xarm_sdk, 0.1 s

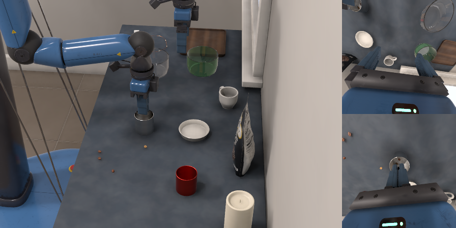R 431 -169 843, 0 0 -100, 12 99 0, 6. L 533 17 977, 0 0 -100, 0 100 0, 94. Camera 650 -1521 1882, -8 79 -61, 100 10 0
right.set_servo_cartesian([430.6, -169.3, 842.9, -179.8, 0.1, 173.4])
right.set_gripper_position(56)
left.set_servo_cartesian([533.1, 17.4, 977.1, 180.0, 0.0, -179.9])
left.set_gripper_position(850)

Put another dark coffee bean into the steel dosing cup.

right.set_servo_cartesian([430.8, -169.4, 834.6, -180.0, 0.0, 173.4])
right.set_gripper_position(40)
left.set_servo_cartesian([533.0, 17.3, 977.1, 180.0, 0.0, -180.0])
